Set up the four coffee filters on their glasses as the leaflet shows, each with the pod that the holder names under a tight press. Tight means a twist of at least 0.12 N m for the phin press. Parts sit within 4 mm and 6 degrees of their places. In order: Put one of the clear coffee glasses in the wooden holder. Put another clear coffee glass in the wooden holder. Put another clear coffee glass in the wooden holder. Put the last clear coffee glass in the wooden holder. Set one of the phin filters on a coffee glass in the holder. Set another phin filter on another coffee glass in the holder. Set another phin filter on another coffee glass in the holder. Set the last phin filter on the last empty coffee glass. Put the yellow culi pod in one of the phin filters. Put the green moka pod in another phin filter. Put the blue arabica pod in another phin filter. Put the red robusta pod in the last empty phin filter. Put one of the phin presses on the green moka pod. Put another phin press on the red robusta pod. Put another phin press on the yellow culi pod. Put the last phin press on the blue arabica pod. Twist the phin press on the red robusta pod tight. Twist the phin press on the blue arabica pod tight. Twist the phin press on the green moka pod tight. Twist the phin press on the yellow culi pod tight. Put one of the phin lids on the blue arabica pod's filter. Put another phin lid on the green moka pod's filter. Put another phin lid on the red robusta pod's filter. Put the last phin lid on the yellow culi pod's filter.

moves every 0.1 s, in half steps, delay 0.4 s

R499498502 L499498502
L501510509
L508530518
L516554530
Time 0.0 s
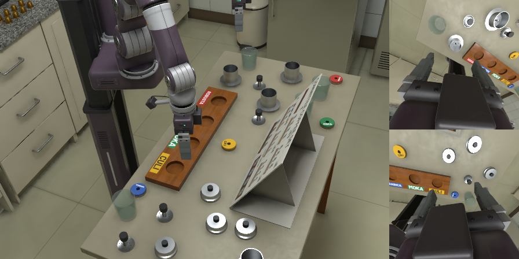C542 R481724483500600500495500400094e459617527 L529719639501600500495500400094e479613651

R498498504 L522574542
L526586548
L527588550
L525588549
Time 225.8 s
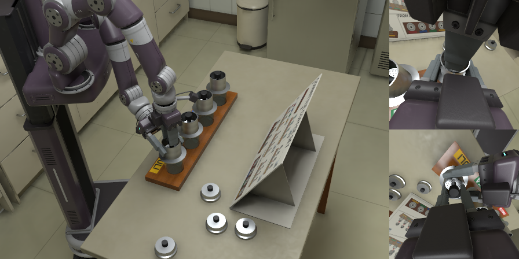C542 R466746513500600500430500572031e435628528 L468755510559544432424500435060e419668579

R497498503501390498500
R497498503500390500500
R497498501500390500500
R499498502500390500500
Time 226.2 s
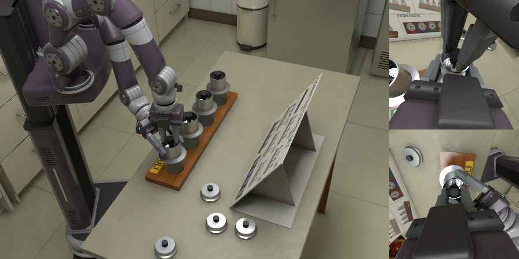C542 R466746513500600500400500498031e435628527 L468755510559544432424500435060e419668579

R499498502500390500500
R497498501500390500500
R497498501500390500500
R497498503500390500500
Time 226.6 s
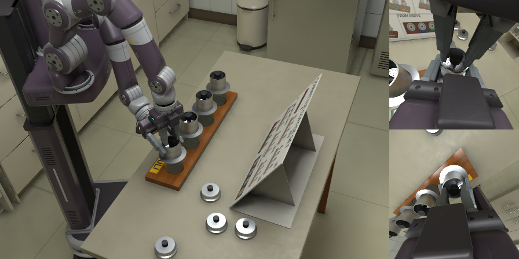C542 R466746513500600500434500425031e435628527 L468755510559544432424500435060e419668579

R498498504500390500500
R499496502500390500500
R497496501500390500500
R497498501500390500500
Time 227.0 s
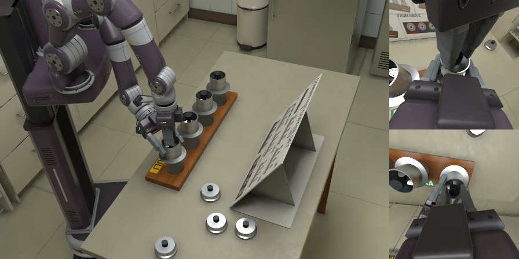C542 R466746512500600500510500400031e435628527 L468755510559544432424500435060e419668579

R497498501500390500500
R499498502501390498500
R498498504501390498500
R497498503498390499500
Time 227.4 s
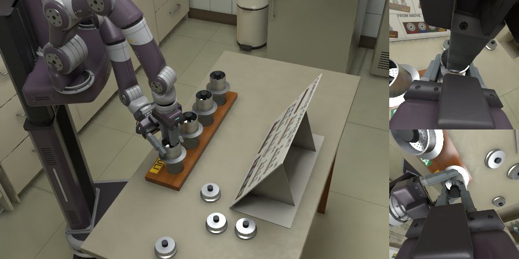C542 R466746513499600500580501439031e435628527 L468755510559544432424500435060e419668579

R497498501498390499500
R497498501500390500500
R499498502500414500500
R499498502500458500500
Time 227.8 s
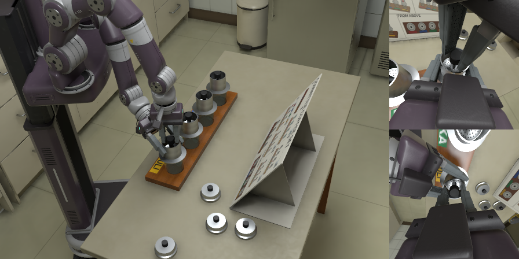C542 R466746513500600500598500517031e435628527 L468755510559544432424500435060e419668579

hold
hold
R497498503500502500481
hold
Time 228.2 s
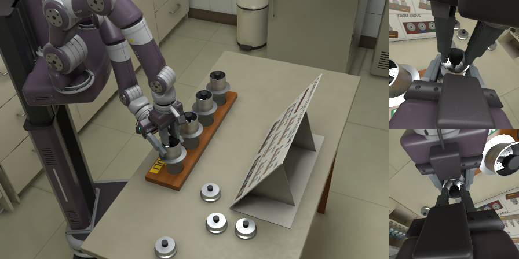C542 R466746513500600500565500576031e435628527 L468755510559544432424500435060e419668579

hold
hold
R499498502500506500500
R499498502500544500500
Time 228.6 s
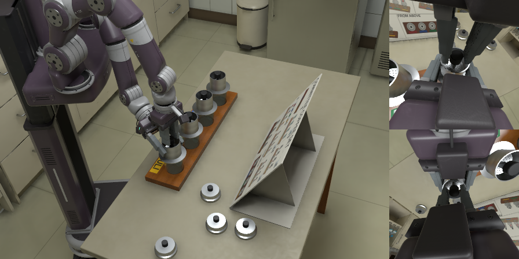C542 R466746513500600500565500576023e435628527 L468755510559544432424500435060e419668579

R497498501500586500500
R497498501500606500500
R497498503498610499500
R497498503498610499500
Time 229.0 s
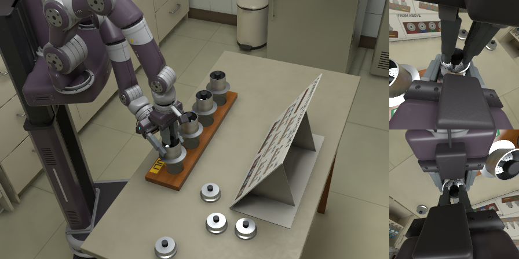C542 R466746513500600500574500567023e435628527 L468755510559544432424500435060e419668579

R497498503500610500500
R497498501500610500500
R497498501500610500500
R497498503500610500500
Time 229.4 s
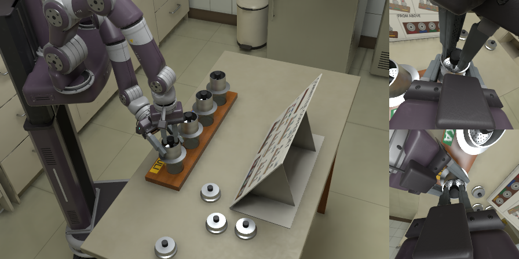C542 R466746513500600500600500493023e435628527 L468754510559543432424500435060e419668579

R497498503500610500500
R497498503499610502500
R497498503499610502500
R497498503500610500500
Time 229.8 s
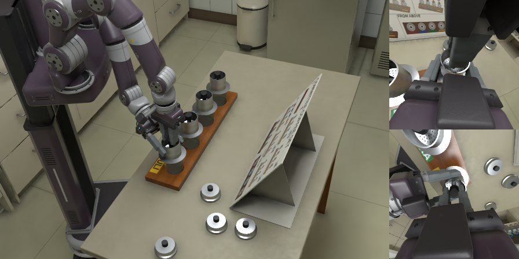C542 R466746513500600500563500422023e435628527 L468755510559543432424500435060e419668579

R497498503500610500500
R497498503500610500500
R497498503500610500500
R497498503500610500500
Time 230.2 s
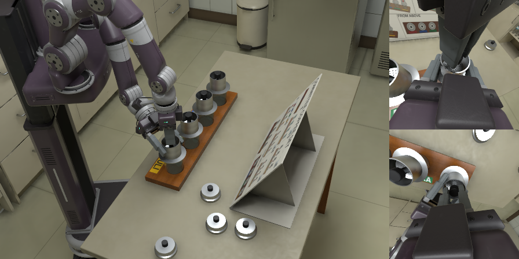C542 R466746513500600500486500401023e435628527 L468755510559543432424500435060e419668579

R497498503500610500500
R497498503500610500500
R497498503500610500500
R497498503500610500500
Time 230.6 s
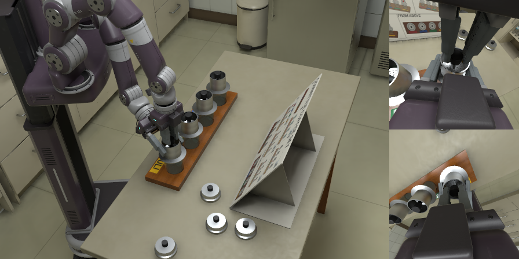C542 R466746512500600500418500443023e435628527 L468755510559543432424500435060e419668579

R497498503500610500500
R498498504500610500500
R498498504500610500500
R498498504500608500500
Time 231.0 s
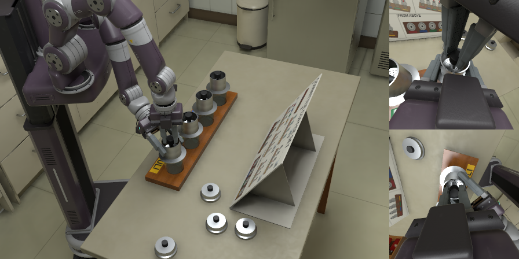C542 R466746512500600500402500521023e435628527 L468755510559544432424500435060e419668579

R498498504500608500500
R498498504500610500500
R498498504500602500510
R498498504500564500508
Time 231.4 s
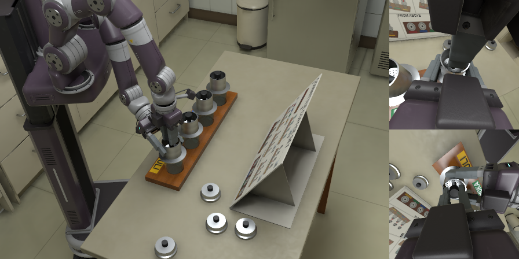C542 R466746512500600500449500586023e435628527 L468755510559544432424500435060e419668579

R499498502500516500500
R497498501500458500500
R497498501500410500500
R497498501500390500500
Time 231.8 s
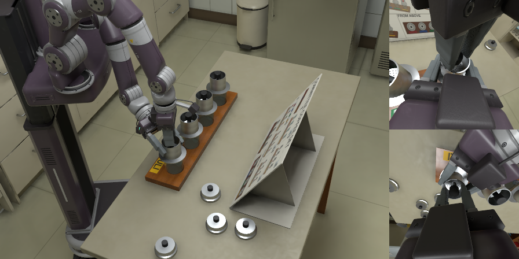C542 R466746513500600500515500599033e435628527 L468755510559544432424500435060e419668579

R499498502500388500500
R499498502500388500500
R497498503500388500500
R497498503502388501500
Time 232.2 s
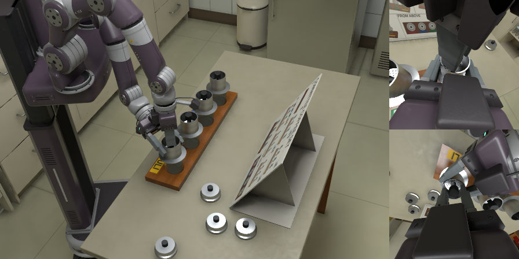C542 R466746513500600500463500593031e435628527 L468755510559544432424500435060e419668579

R497498501502388501500
R499498502500388500500
R499498502501388498500
R497498503500388500500
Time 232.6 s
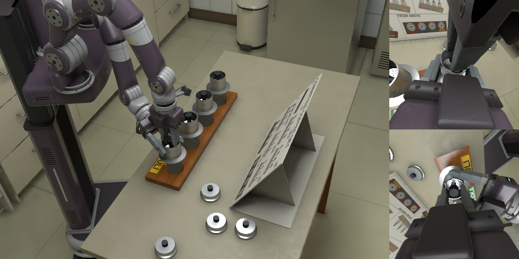C542 R466746513500600500406500534031e435628527 L468755510559544432424500435060e419668579

R497498501500388500500
R499496502500386500500
R499496502500388500500
R497498503500388500500
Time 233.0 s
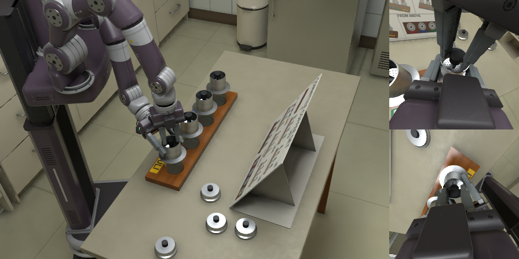C542 R466746513500600500411500453031e435628527 L468755510559544432424500435060e419668579

R497498503500388500500
R497498501500388500500
R497498501500388500500
R499498502500388500500
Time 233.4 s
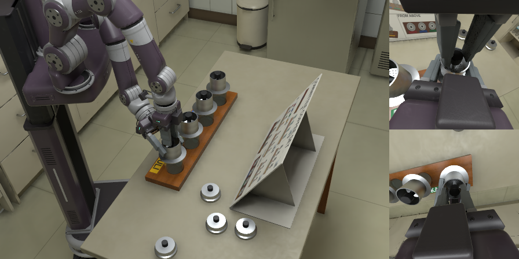C542 R466746513500600500476500403031e435628527 L468755510559544432424500435060e419668579

R499498502500396500500
R497498501500434500500
hold
hold
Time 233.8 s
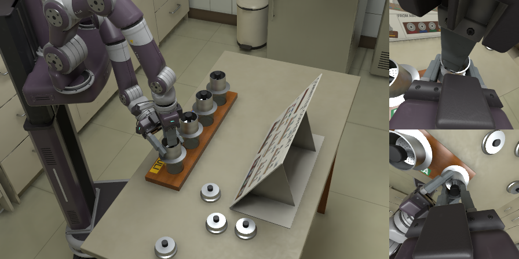C542 R466746513500600500556500417031e435628527 L468755510559544432424500435060e419668579

R498498504498500499500
hold
hold
R497498501500500500481
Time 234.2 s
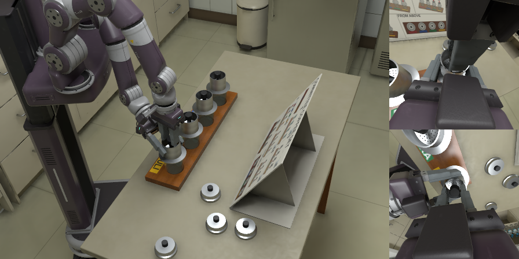C542 R466746513499600500577501437031e435628527 L468755510559544432424500435060e419668579

hold
hold
hold
R497498503500508500500
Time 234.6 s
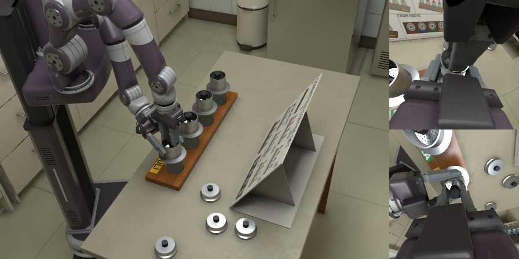C542 R466746513500600500578500437027e435628527 L468755510559544432424500435060e419668579

R497498503500544500500
R497498503500582500500
R497498503500600500500
R497498503500602500500
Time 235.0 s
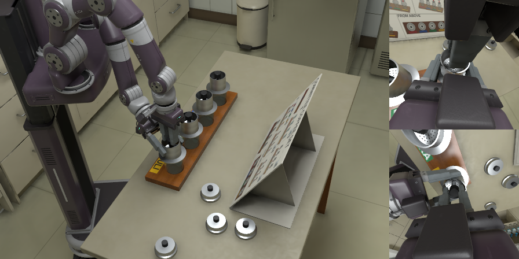C542 R466746513500600500576500435024e435628527 L468755510559543432424500435060e419668579

R497498503500604500500
R497498503500604500500
R497498503500604500500
R497498503500604500500
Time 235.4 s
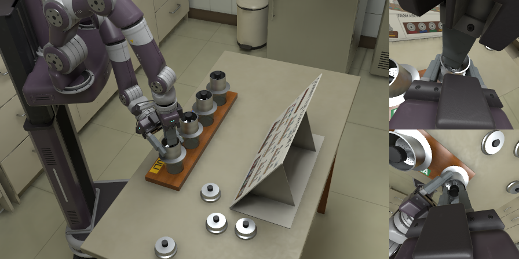C542 R466746513500600500519500402024e435628527 L468755510559543432424500435060e419668579

R497498503500604500500
R497498503500604500500
R497498503500604500500
R497498503500604500500
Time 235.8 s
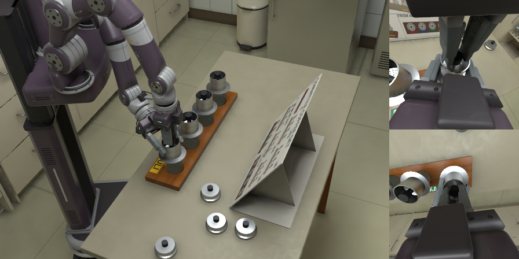C542 R466746513500600500445500416024e435628527 L468754510559543432424500435060e419668579

R497498503500604500500
R497498503500604500500
R497498503500604500500
R498498504500600500500
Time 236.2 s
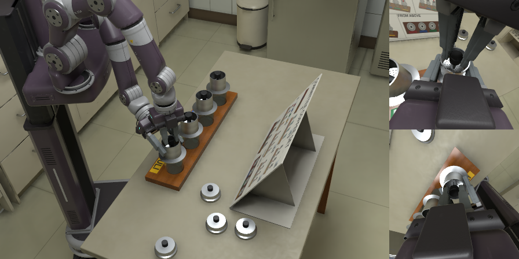C542 R466746512500600500402500479024e435628527 L468755510559543432424500435060e419668579

R498498504500578500500
R498498504500554500500
R497498503500542500500
R497498503500540500500
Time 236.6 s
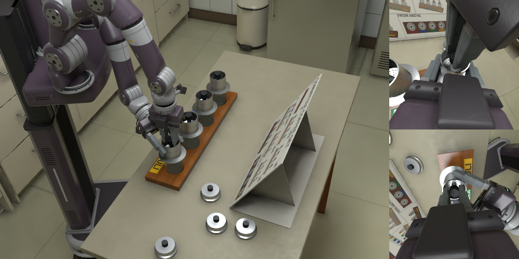C542 R466746512500600500415500552024e435628527 L468755510559544432424500435060e419668579

R497498503502540501500
R498498504502540501500
R498498504500540500500
R498498504500538500500
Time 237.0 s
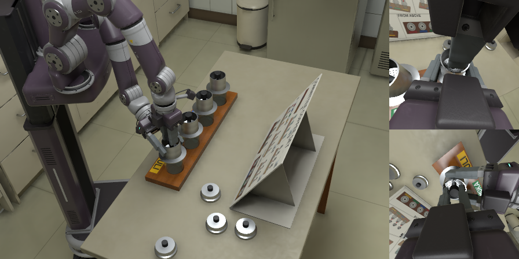C542 R466746513501600500438501579024e435628527 L468755510559543432424500435060e419668579

R498498504500524500500
hold
hold
R497498503500502500510
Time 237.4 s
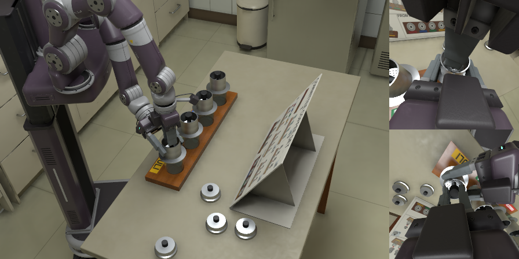C542 R466746513500600500463500593024e435628527 L468755510558544431424500435060e419668580

R497498503500502500507
hold
hold
R499494502
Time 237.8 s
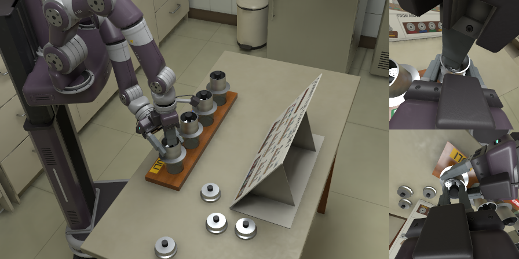C542 R466746513500600500467500594034e435628527 L468755510558543431424500435060e419668579

R497476501
R497456497500496500500 L497498501500500500522
R497456471500474500500
R496470442500450500511
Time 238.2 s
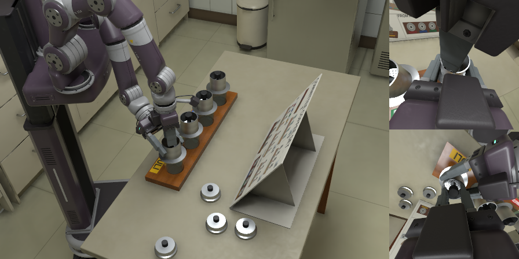C542 R466746513500600500467500594031e435628527 L468755510559544432424500435060e419668579

R497496423500428500500 L499498502
R498518417499412502500 L499496502
R497532419499404502500 L499482502
R497536419500402500500 L499462502
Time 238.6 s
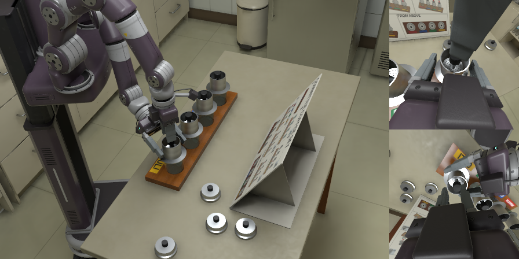C542 R465738506501600500450500587035e430624526 L468754510559544432424500435082e419668579

R494536420498402499500 L498438504
R493536419498402499500 L497420503
R494538420498402499500 L497412501
R497540419498402499500 L500414500
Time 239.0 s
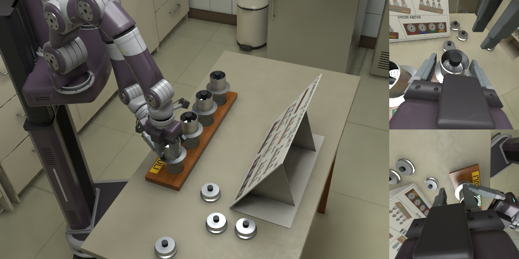C542 R465744488500600501407499536042e433631514 L468751510559544432424500435082e418665580

R497538419498402499500 L500430500
R495538418498402499500 L499450502
R495538418496402498500 L499472502
R497540419496404498500
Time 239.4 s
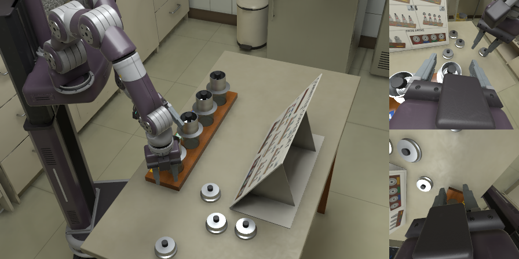C542 R464752471499600501406500465042e434641502 L468733510559543432424500435082e416650585

R497540419498404499500
R496538420498410499500
R496532431498436499500
R495524448496466498500
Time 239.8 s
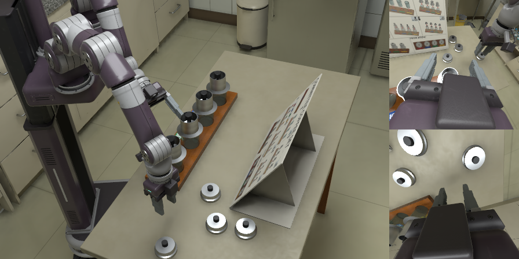C542 R463761453500600501453500412042e434654492 L468727510559544432424500435082e415645587

R496512472496486498500
hold
hold
hold
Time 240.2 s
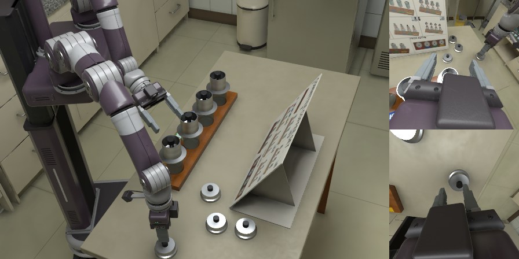C542 R462768438499600501499501400042e432668484 L468727510559544432424500435082e415645587

hold
hold
L500498504
L515504521503496503500
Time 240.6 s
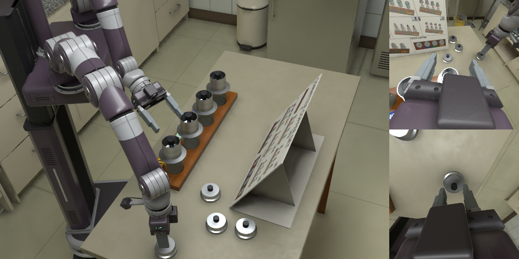C542 R462769437500600499501499400042e432669484 L468727510559544432424500435082e415645587

L541512552509490510500
L567522589516484520500
L584532630520478530500
L589536671523472538500
L580538709527466544500
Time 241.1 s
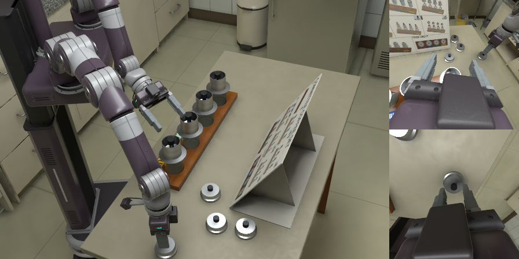C542 R462769437500600499501499400042e432669484 L472728515559548435426500432082e418645589

L557534738529460549500
L525528757528456553500
L491520761525454556500
L460512752523454555500
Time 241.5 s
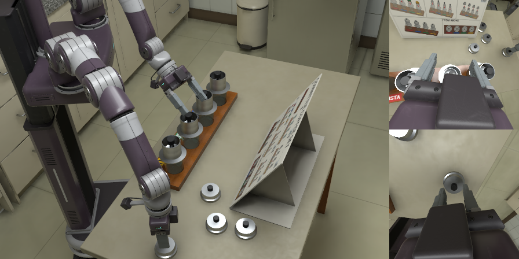C542 R463769437500600499501499400042e432669484 L491736549554572456441495419082e429638603

R497498501 L435504735521454554500
L421494695517458548500
L421488649514466540500
L433488604511476531500
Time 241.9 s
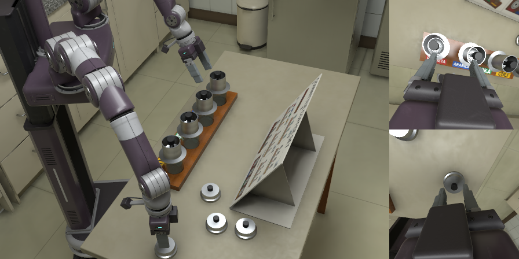C542 R462769437500600500501500400042e432669484 L492740601530594485473493404082e436629625

L455492561509484519500
L478496526
L492498508503498503500
hold
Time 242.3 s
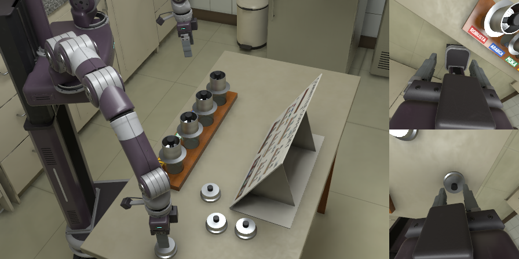C542 R462769437500600499501499400042e432669484 L478738635504600497498498400082e435624639

hold
R497512501
R497528501
R497532501
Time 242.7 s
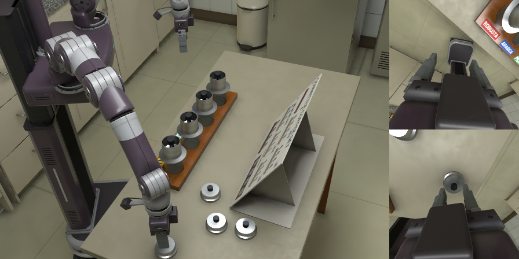C542 R462769437500600499501499400042e432669484 L475738638500600500502500400082e434624640

R497526501
R499512502
R498502504
hold
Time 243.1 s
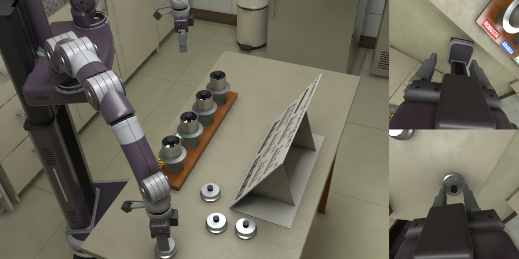C542 R462774437500600500501500400042e433674483 L475738638500600500502500400082e434624640

hold
R497496501
R497496501500500500466
hold
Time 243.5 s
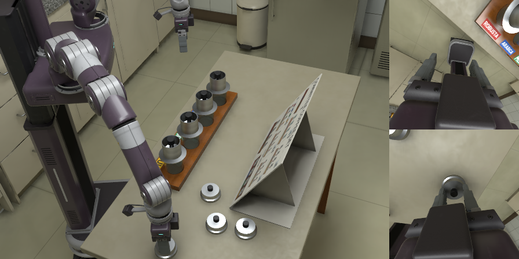C542 R462776437500600499501499400042e433675483 L475738638500600500502500400082e434624640

hold
hold
R498486504
R501462507
R510442524
